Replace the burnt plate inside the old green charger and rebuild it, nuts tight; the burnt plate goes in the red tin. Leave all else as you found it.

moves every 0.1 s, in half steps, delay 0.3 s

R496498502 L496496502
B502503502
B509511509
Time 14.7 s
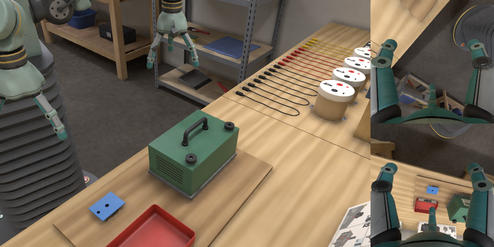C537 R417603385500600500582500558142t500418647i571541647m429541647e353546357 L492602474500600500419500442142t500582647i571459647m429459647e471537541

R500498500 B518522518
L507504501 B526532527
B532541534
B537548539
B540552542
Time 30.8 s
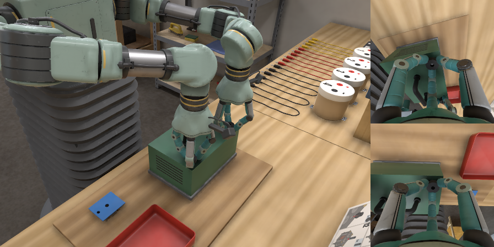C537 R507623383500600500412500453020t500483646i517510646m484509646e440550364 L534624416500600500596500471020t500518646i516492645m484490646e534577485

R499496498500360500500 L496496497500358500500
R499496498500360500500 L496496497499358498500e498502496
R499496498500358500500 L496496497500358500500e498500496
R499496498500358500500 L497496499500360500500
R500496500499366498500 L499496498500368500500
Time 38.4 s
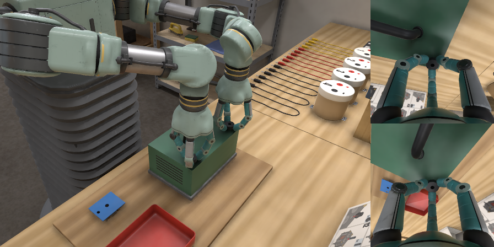C537 R506623382500600500589500454020t500481646i517509647m485508646e440547365 L533623416500600501470499595020t500518646i515492646m483490646e534578485

hold
R497496504500498500500t500511495i484489491m515495492 L500496500500500500500t500488494i483506491m515509492
R497496504500504500500t500504499i494496498m505498498 L500496500500504500500t500496499i494502498m505503498
R497496504500534500500t500499500i501500500m499500500 L500496500500534500500t500501500i501500500m499500500e498500496
R499496503500574500500t500498500i502501500m498501500 L500496500499574498500t500502500i502499500m498499500
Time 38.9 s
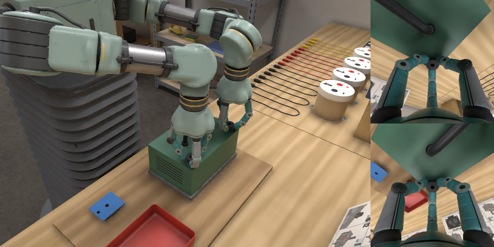C537 R506623382500600500594500467020t500481646i517509647m486509646e440547365 L533623416500600500457500590020t500518646i515492646m483490646e534579484

R499496503500610500500t500497499i502502499m498502499 L498498501499610498500t500503500i503498500m498498500
R499498503499630498500t500497499i503502499m497502499 L499498503500630500500t500503500i503498500m497497500
R496498502499638498500t500494500i505503500m494503500 L498498501500638500500t500506499i506496500m495497500
R496498500499640498500t500496501i504503500 L498496501501640502500m497498500
R496496500502640499500 L498496501500640500500t500503500m498499500
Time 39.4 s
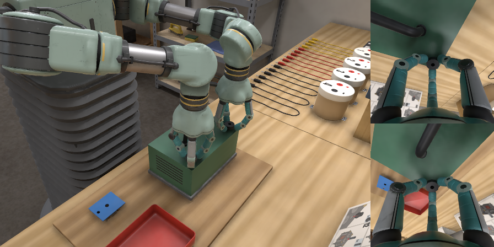C537 R507623382500600500572500430027t500478646i519510647m483511646e440547365 L534623416501600500499500600027t500522647i518491647m481489647e534576485

R497498499502640499500m498501501 L496496502500640500500
R498498501500642500500 L496498502500640500500
R498498501500642500500 L496498500500642500500
R496498502500642500500 L498496501500642500500
R496498500500640500500e500518496 L498496501500640500500
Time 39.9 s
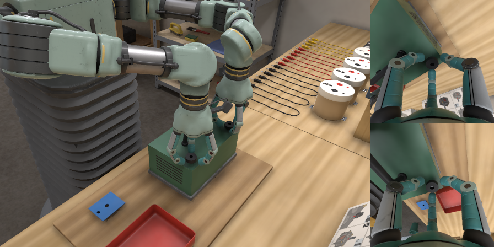C537 R507623382500600500477500403038t500473647i524513646m477514646e440548364 L534623416501600500585500552038t500527646i523487647m477486647e535569486

R496498500500640500500 L498496501500640500500
R496498500500640500500 L496498502500640500500
R498496501499642498500 L496496502500642500500e497484490
R498498501500642500500 L496496502500640500500
R496498502500642500500 L497496499500640500500
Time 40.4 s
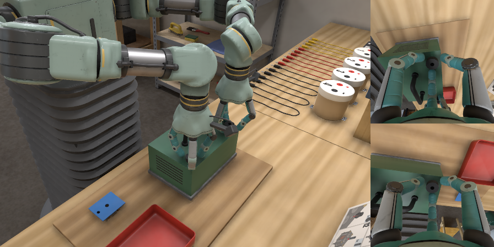C537 R506623382500600500408500461038t500473647i524513646m477514647e440550364 L534623416500600500592500462038t500527647i523487647m477486647e535564487

R496498502500640500500 L498498501500640500500
R496496502500640500500 L497498499500642500500
R498496501500640500500 L498496501500642500500
R498496501500642500500 L496496502500642500500
R497498499500642500500 L498496501500640500500
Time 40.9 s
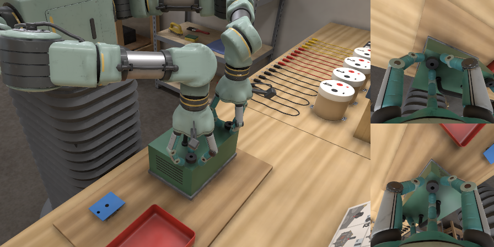C537 R507623382500600500420500560038t500473647i524513646m477514647e439552363 L534623416500600500514500401038t500527647i523487647m477486647e534559486

R496498502500642500500 L498498501500640500500
R496498502500640500500 L498498501500640500500
R496498502500640500500 L498496501500640500500
R498498501500640500500t500504500i497498500m504497500e504526500 L496498502500640500500t500496500i496502500m503502500
R497498499500640500500t500505500i496498500 L496496502500642500500t500495500i495502500m504503500
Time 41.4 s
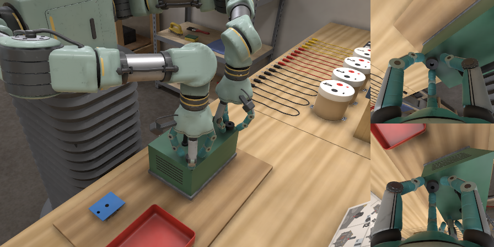C537 R507623382500600500522500598038t500473647i524513646m477514647e439556362 L534623416500600500415500447038t500527647i523487647m477486647e533554486

R497498499499634498500t500505500i496498500m505497500 L496498502500634500500t500495500i495502500m504503500
R496498500499598498500t500505500i496498500m505497500 L498496501500598500500t500495500i495503500m504503500
R496498502500548500500t500505500i496498500m505497500 L497496499500548500500t500495500i495503500m504503500
R498496501500482500500t500500499i496498500m505497500 L497496499500482500500t500495500i495503500m505502500
R499498503500430500500t500502499i499500500m501499499 L498498501500430500500t500499499i498501499m502500499
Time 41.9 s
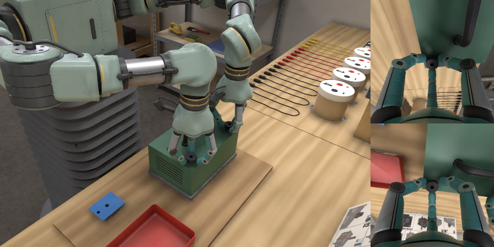C537 R507623382500600500595500533029t500478647i520511646m481511647e439560361 L534623416500600500411500545028t500522647i519489647m481489647e533551486

R498498501500390500500t500508497i492496497m508495496 L498498501500390500500t500493496i491505495m509505495
R496498502500370500500t500513495i487492493m515493492 L499498503500370500500t500487493i483508490m516511490
R496496502500362500500t500512495i487490492m516494492 L498498501500362500500t500486494i481509490m517512490e504524498
R497496504500360500500t500512495i485489491m518493491 L496496502499360498500t500485493i480509489m518513489
R496496502500360500500t500514494i484488490m520492489 L496496502499358498500i479508488m519514488
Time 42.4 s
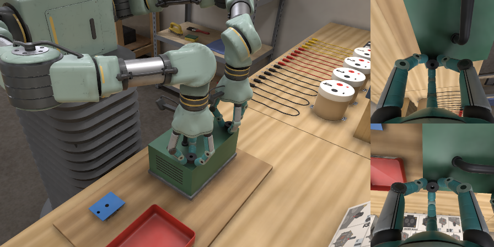C537 R507623382500600500581500559022t500481646i517511647m483508647e439558361 L534623416500600500401500517022t500519646i516492647m483489646e533552485

R496494502500358500500t500515493i482487489m522492488 L496496502499358498500
R496494502500358500500 L496496502500358500500
R496496502500358500500 L495496503500360500500
R496496502500360500500i482486489 L495496503500360500500
R496496500500360500500 L495496503500358500500
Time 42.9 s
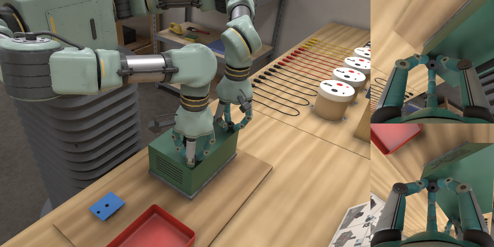C537 R507623382500600500491500600020t500483646i516511646m484507646e439554362 L534623416501600500436500424020t500518646i515492646m484490646e534556486

R496496500499360498500 L494496501500358500500e502528495
R496494500499358498500 L494496501500358500500i479507488
R495496498499358498500 L495496498500360500500
R496496497500358500500 L495496498500360500500
R496496497500360500500i482486488m522493488 L495496498500360500500
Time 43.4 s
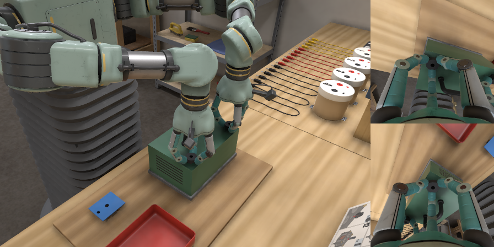C537 R507623383500600500409500542020t500483646i517510646m485508646e439551363 L534623416500600500534500406020t500518646i515492646m484490646e534560487

R496496497500360500500 L495496498499358498500m519515488
R498494496500360500500 L495496498499358498500
R498496496499358498500 L495496498500360500500i478506489e499534489
R498496496499358498500 L496496497500360500500
R499496498499358498500 L496496497500360500500
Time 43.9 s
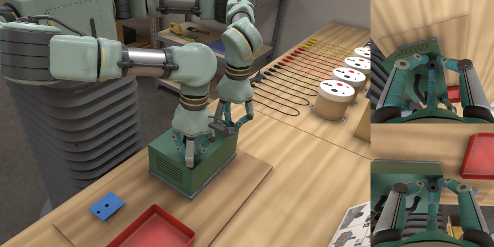C537 R506623383500600500412500452020t500483646i517510646m485508646e440550364 L534623416500600500596500471020t500518646i515492646m483490646e535564487

R501496497500358500500 L498496496500358500500
R501496497500358500500 L498496496500360500500
R502496499500360500500 L498496496500360500500
R500496500499360498500 L499496498499360498500
R500494500499358498500 L499496498499358498500
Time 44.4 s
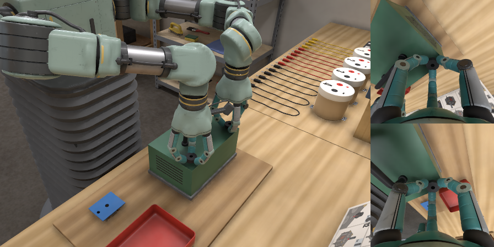C537 R506623383500600500498500400020t500483646i517510646m485508646e440548364 L533623416500600500573500568020t500518646i514491646m483491646e535571486

R501494502499366498500 L499496498499366498500
R501496502500404500500 L500496500500404500500
R501496502500450500500
hold
Rm521494488
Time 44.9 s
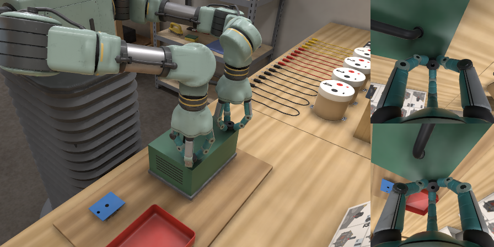C537 R506623382500600500589500454020t500482646i518509646m485508646e440546365 L533623416500600500470500595020t500518646i514491646m482491646e534578485

hold
Rt500511495i485490492m515495492 L501496502499500498500t500489495i485505492m516510491
R500496504500498500500t500504499i494497498m505498498 L501496502499498498500t500496499i495502498m506504498
R500496504500502500500t500499500i500501500m499500500 L501496502500504500500t500501500i501500500m499500500
R500496504500534500500t500498500i501501500m498501500 L501496502500536500500t500502500i501499500m498499500
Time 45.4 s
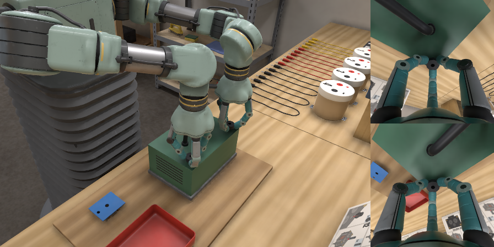C537 R506623382500600500594500467020t500482646i518509646m486509646e440546365 L533623416500600500457500591020t500518646i514491646m482491646e534578485

R500496504499574498500t500497500i503502500m498502500 L498498501500574500500t500503499i502498499m497499499e500490496
R499498503499610498500t500497499i503502499m497502499 L498498501500610500500t500504500i503498500m497498500
R497498504500630500500t500494499i504503500m493504500 L498498501500628500500t500506500i507496500m496497500
R496498502502638499500m494503500 L498496501500638500500t500504500
R496496500500640500500t500497500 L498496501500640500500i504498500m498498500
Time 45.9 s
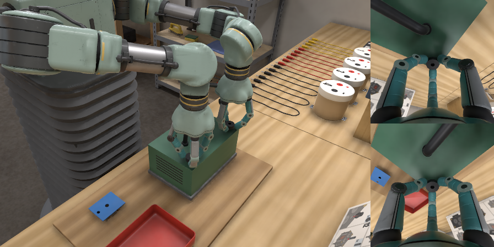C537 R507622382500600500584500445027t500478647i520511647m483510647e440546365 L534623416500600500480500598027t500522646i517490646m480490646e534577485

R497498499499640498500 L496496502500640500500
R497498499500642500500 L496498502500640500500
R496498502500642500500 L496496502500640500500
R496496502500642500500 L496498500500642500500
R496496502499640498500 L497496499500642500500
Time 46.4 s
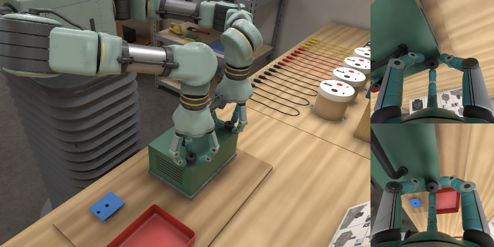C537 R507623382500600500498500400038t500473646i524513647m477514646e440548365 L534623416500600500573500568037t500526646i523486647m476487646e535569486

R498498501499640498500 L498498501500640500500
R497498499500640500500 L498496501500640500500
R497498499502642499500e504524495 L498496501500640500500
R496498500500642500500 L496496502500642500500
R496498502499642498500 L496498502500640500500
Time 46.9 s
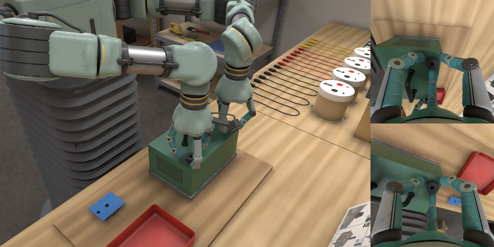C537 R507622383500600500418500443038t500473646i524513647m477514647e440549364 L534623416500600500598500481037t500526646i523486647m476487646e535564486

R496498502500640500500 L496498500500640500500e497490495
R498498501500640500500 L497496499500640500500
R498498501500640500500 L498496501500642500500
R498496501500642500500 L498498501500642500500
R496498502500642500500 L498498501500642500500
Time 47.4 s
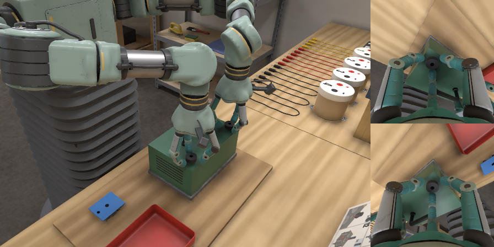C537 R507623383500600500414500551038t500473646i524513647m477514647e439552363 L534623416500600500524500403037t500526646i523486647m476487646e534559486

R496498500500642500500 L498496501500640500500
R496498500500640500500 L498496501500640500500
R497496499499640498500 L496496502500640500500
R498496501499640498500 L496498502500640500500
R496498502500640500500t500503500i496498500m503498500 L496498502500640500500t500497500i497502500m504502500
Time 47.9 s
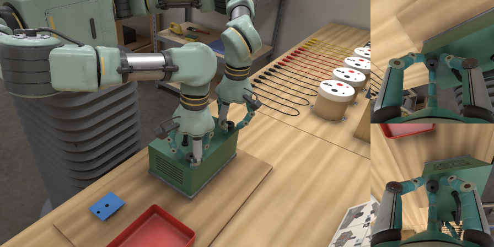C537 R507623382500600500501500600038t500473646i524513647m477514647e439555362 L534623416500600500428500431037t500526646i523486647m476487646e533554486

R496498502502642499500t500504500m504498500 L498496501500642500500t500496500i496503500
R498498501500634500500t500504500i495498500m504498500 L498498501500634500500i496503500m504502500
R498498501500598500500t500504500i495498500m504497500 L498498501500598500500t500496500i496503500m504502500
R498498501500548500500t500504500i495498500m504497500 L498498501500548500500t500496500i496502500m504502500
R498496501500482500500t500504500i496497500m504497500 L498496501500482500500t500496500i495502500m504502500
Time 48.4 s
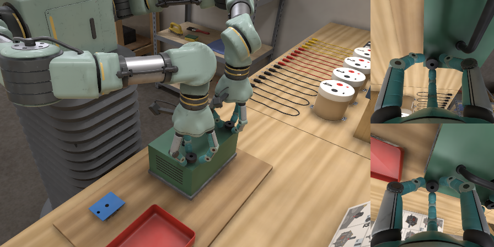C537 R507623383500600500587500550031t500476646i521511647m479512647e439559361 L534623416500600500404500527031t500523646i520488647m479488647e533551486

R497496499500430500500t500499500i500500499m504498500 L497496499500430500500t500501500i495502500m501500500
R497498499500392500500t500502499i496498498m504498498 L497498499500392500500t500497499i495503498m505503498
R497498499500372500500t500509496i488493494m511495494 L498498501500372500500t500491496i488506493m512508494
R496498502500362500500t500514494i482489490m517491490 L496498502500362500500m512507494
R495496503500360500500i481488490 L497496504500360500500t500491496i487505493m513509493e504524498
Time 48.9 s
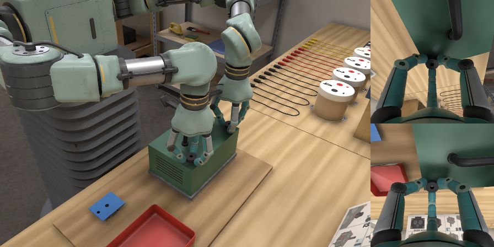C537 R507623383500600500594500535025t500479647i518510647m483509647e439559361 L534623416500600500409500542025t500521647i517491647m482489647e533550485

R496496502500358500500t500513494i480487488m519492489 L496496502500358500500t500490495i485506492m515510491
R496496502500358500500t500514494i480486488m520492489 L496496502500358500500t500488495i483507491m516511491
R496496500500358500500m521493489 L496496502499358498500t500487494i480507489m517512489
R496496500499360498500i481485488 L496496502499360498500t500486494m518513489
R496496500499360498500 L496496502500360500500i479507489
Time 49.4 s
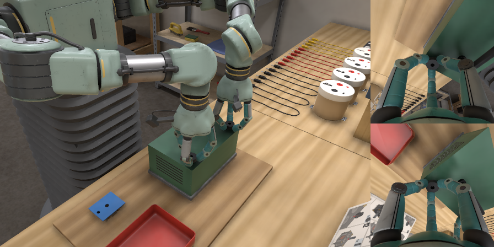C537 R507623383500600500512500599020t500482645i515511646m484506646e439555362 L534623416500600500421500439021t500519645i516494646m484489646e533555486

R496496500500360500500 L496496500500360500500
R497496499500358500500 L496496500500358500500
R497496499500358500500m522494489 L496496500500358500500
R497496499500358500500 L496496500500358500500
R497496499500360500500 L496496500500360500500e502534495
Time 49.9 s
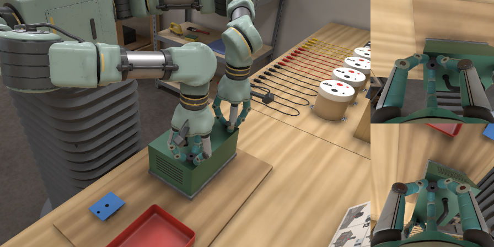C537 R507623383500600500420500561020t500482646i515511646m484506646e439552363 L534623416500600500512500401020t500518646i516494646m485489646e534558486

R497496499500360500500 L495496498500360500500i479506489m518514488
R496496497500360500500 L495496498500360500500
R497496499499358498500 L495496498500358500500
R499496498499358498500 L496494497500358500500
R499496498500358500500 L496496497500358500500
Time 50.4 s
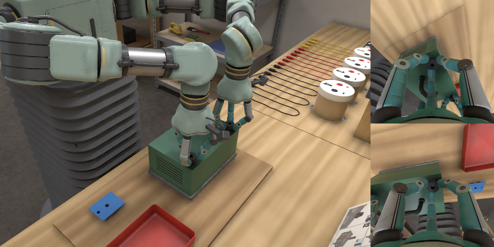C537 R507623383500600500404500472020t500482646i515511646m484507646e440550364 L534623416500600500587500451020t500518646i516494646m485489646e535563487

R499496498500358500500t500513493i481484487m522495488 L496496497500360500500t500486493i479505489
R499496498500358500500 L496496497500360500500
R499496498500358500500 L496496497500360500500
R500496500500360500500 L497496499500360500500
R500496500500360500500 L499496498500360500500
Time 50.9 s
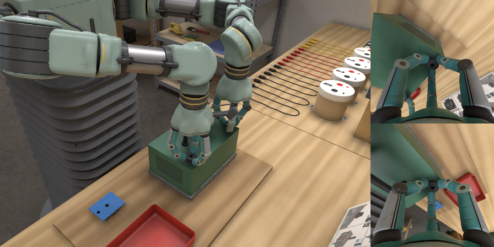C537 R506623383500600500476500403020t500482646i515511646m484507646e440548365 L534623416500600500586500551020t500518646i516493646m484489646e535569486

R501496502500358500500 L499496498500358500500
R499496503500366500500 L499496498499366498500
R499496503500404500500 L497496499499404498500
hold
L498496501500484500500
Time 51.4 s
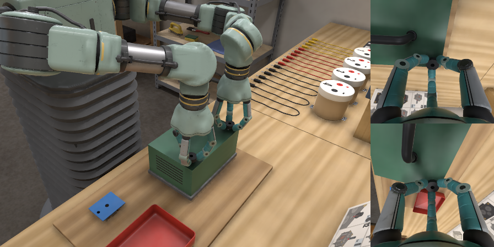C537 R506622382500600500579500438020t500482646i516510646m485507646e440546365 L534623416500600500489500599020t500518646i516493646m484490646e534576485

hold
R499496503500500500500m521496489 Li480504490
Lt500491496i485501494m513510493
Lt500490495i484502493m514510492
Rt500511495i484489491m515495493 Lt500492496i488503495m512508494
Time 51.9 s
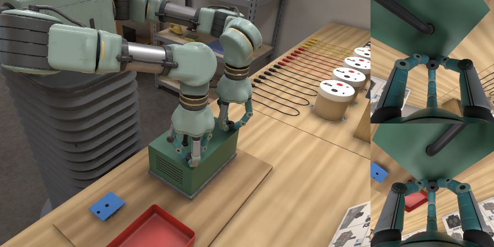C537 R506622382500600500594500466020t500482646i516510646m485507645e440546365 L533623416500600500458500591020t500518646i515493646m484490646e534578485

R499496503500498500500t500504499i494496498m506499498 L500496500500498500500t500497499i496501498m505503498
R499496503500502500500t500499500i501500500m499500500 L500496500500504500500t500501500i501500500m500499500
R499496503500534500500t500498500i502501500m498501500 L498496501500534500500t500502500i502499500m499499500
R497498504500574500500t500497499i503501499m498502499 L498496501500574500500t500503500i502498500m497498500e500488496
R497498504500610500500t500497499i503502499m497503499 L499498503500608500500t500503500i503498500m497498500
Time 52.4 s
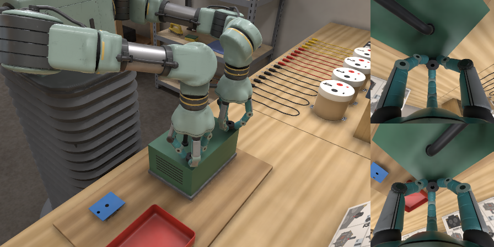C537 R506622382500600500594500467022t500481646i517510647m484507646e440546365 L533622416500600500458500591022t500519646i516492646m483489647e534577485

R496498502499628498500t500495500i505503500m495504500 L498498501500628500500t500505500i505496500m495498500
R496498500499636498500 L498498501500636500500i505496500
R496498500499640498500m497503501 L496496502500640500500m498499500
R497498499502640499500 L496496502500640500500
R498498501502642499500 L496496502500642500500
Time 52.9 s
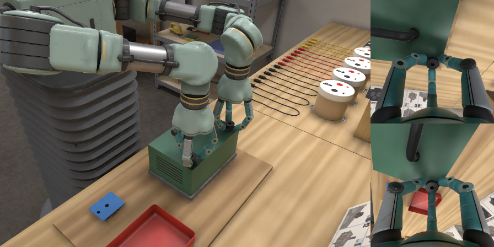C537 R507622383500600500556500417033t500475646i522513646m479511646e440546365 L534622416500600500520500598033t500525646i520489646m478487647e534573486

R498496501500642500500 L497498499500642500500
R496496502500642500500 L497496499500642500500
R496496502500640500500 L498498501500640500500
R496498500499640498500 L496496502500640500500
R496498500500640500500 L496498502500640500500
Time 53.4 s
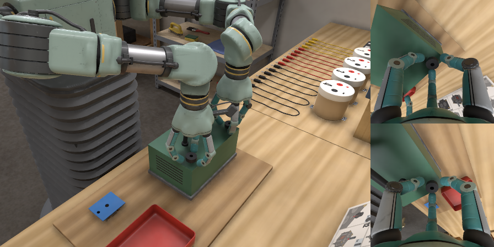C537 R507622382500600500466500406037t500473646i523514647m477513646e440548365 L534622416500600500591500542037t500527646i523487646m477486647e535567486

R496498500500640500500e503520496 L498496501500640500500
R498498501500640500500 L498496501500640500500
R498498501500640500500 L498496501500640500500
R498498501500642500500 L496498502500642500500e497488495
R496498502500642500500 L496498500500642500500
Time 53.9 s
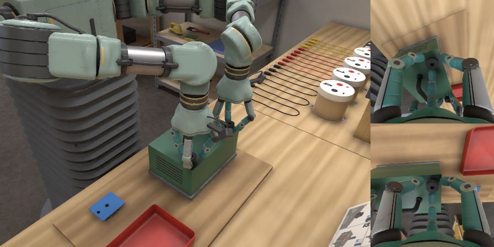C537 R506622383500600500400500491037t500473646i523514647m477513646e439550363 L534622416500600500576500435037t500527646i523487646m477486647e534560486

R496498500500642500500 L497498499500642500500
R496498500500640500500 L498496501500640500500
R498496501499640498500 L498496501500640500500
R498498501500640500500 L496496502500640500500
R498498501500640500500 L498496501500642500500
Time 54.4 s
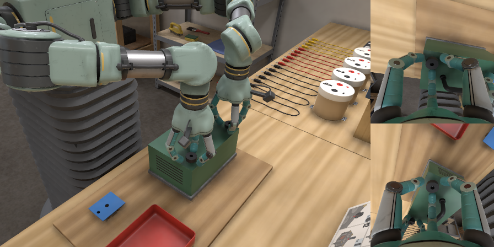C537 R507622383500600500434500575037t500473646i523514647m477513646e439552363 L534623416500600500492500400037t500527646i523487646m477486647e534557486

R498498501500640500500 L498496501500640500500
R496496502500640500500 L498498501500640500500
R496496502500642500500t500503500i497498500m503498500 L498498501500640500500t500497500i497502500m504503500
R496498500500642500500t500504500i496497500m504498500 L496498502500642500500t500496500i496502500
R498498501500634500500m504498500 L496498502500634500500t500496500m504503500
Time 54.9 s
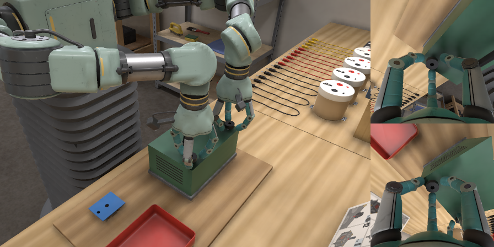C537 R507622382500600500531500595037t500473646i523514647m477513646e439555362 L534622416500600500410500457037t500527646i523487646m477486647e533553486

R497498499500596500500t500504500i496497500m504498500 L498496501500596500500t500496500i496502500m505503500
Rt500504500i496498500m504498500 Lt500496500i496502500m505503500
R496498502500504500500t500504500i496498500m504498500 L498498501500506500500t500496500i496502500m505503499
R496498502499472498500t500499500i499500500m504498500 L496498500500474500500t500501500i496502500m500500499
R498498501499432498500t500502499i496498498m503498498 L496498500500432500500t500498499i497502499m505503498
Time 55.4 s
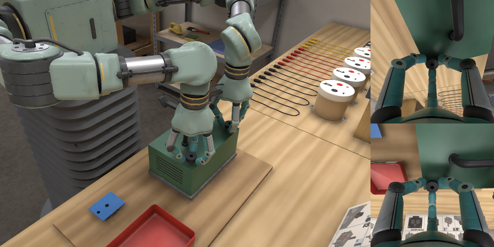C537 R507622382500600500597500523027t500478646i519510647m482511646e439559361 L534622416500600500416500554027t500521646i519489646m482490647e532550486

R498498501500396500500t500508497i489493495m510494495 L496498500500394500500t500491497i490506495m513507494
R498498501500370500500t500510496i488493494m512494494 L498498501500370500500t500490496i489505494m514509493
R496496502500362500500t500507497i489493494m510496495 L496496502500362500500t500490496i487505493m515510492e503524494
R496496502500358500500t500508496i488492493m513496494 L498496501500360500500t500489495i485505492m516512491
R496496500500358500500t500510496i486490492m515495493 L496496502500358500500t500488494i483506491m518514489
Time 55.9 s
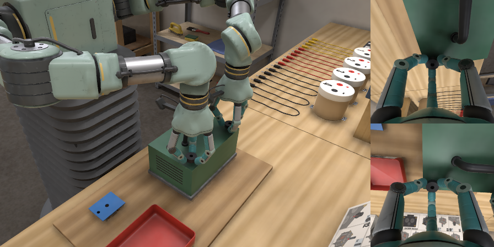C537 R507622382500600500581500558022t500480646i516510646m483507646e439557362 L534622416500600500402500518022t500519646i517492646m484489647e533551486

R496496500500358500500t500511495i485489491m517494491 L496496502500358500500t500486494i481507490m519515488
R496496500500360500500t500513494i483488490m519493490 L496496502499358498500t500486493i480507489m520515487
R496496500499360498500t500514493i481487488m521492488 L496496502499358498500m520515487
R496496500499360498500m521493489 L496496502499358498500
R497496499499358498500 L496496500500360500500
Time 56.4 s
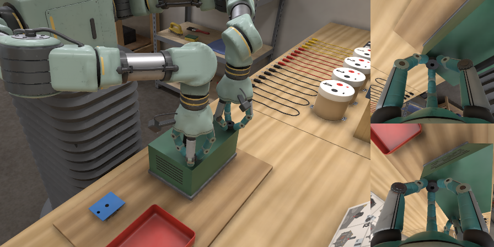C537 R507622383500600500501500600021t500481646i516511646m484507646e439554362 L534622416500600500427500432021t500518646i516492646m484490647e533554486

R497494499498358501500t500513494i481486488 L496496500500360500500
R497496499498358501500 L496496500500360500500i479506489m519516487
R497496499500360500500 L496496500500358500500
R497496499500360500500 L496496500500358500500
R497494499500360500500 L496496500500358500500e501530493
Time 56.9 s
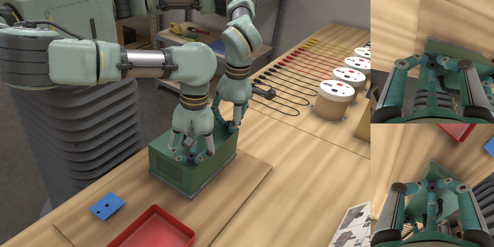C537 R507622383500600500409500542020t500482645i515511646m484507646e440550364 L534622416500600500532500405021t500518646i516492646m484490647e534559486

R497494499499358498500 L495496498500360500500i480505489
R497494499500358500500m521494489 L495494498499360498500
R497494499500358500500 L497494499499360498500
R497494499500358500500 L496494497500360500500
R499494498502358499500 L497494499500358500500t500485493i482505491
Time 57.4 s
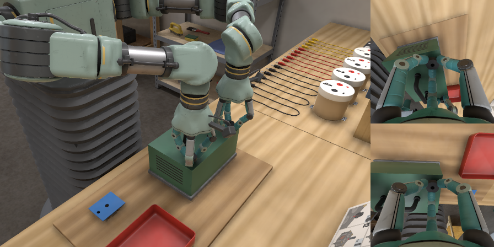C537 R507622383500600500412500452020t500482645i516510646m484507646e440549364 L534622416500600500596500471020t500519646i515492645m483491647e535563487

R497494499500366500500 L497496499500366500500
R497496499500406500500 L497496499500406500500
L497496499500450500500i484506492m522513487
R496498502500484500500
Rt500509496i486491492m514498494 Lt500487493i486505493m521512488
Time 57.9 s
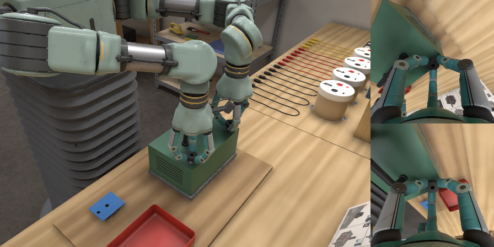C537 R506621382500600500506500400020t500482645i516510646m485508646e440546365 L534622416500600500568500573021t500519646i513491645m482492647e535569486

R496498502 Lt500488495i488504495m519511490
R498496501i484490492 L497494499
R498486501i483490491m513496494 L497484499t500490496i489503496m518511490
R499474498500502500500 L502472499500502500500
R513466486500506500500 L525466491500510500500i489504495
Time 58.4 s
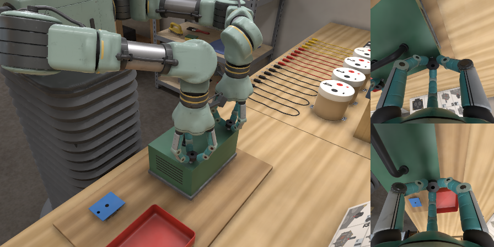C537 R507621382500600500519500402021t500482645i518510646m486509646e440546365 L534621416500600500558500582021t500519646i514490645m482491647e535569486

R532468471500512500500 L552468483500518500500
R556480452500520500500i482491490 L581482473500526500500
R572496439500524500500 L600494467500530500500
R567530443500526500500 L597524469500534500500t499490495i488504494m519512489
R552566456499528498500i481491490m514494493 L583554473499538498500t499488494i486506493m521513488
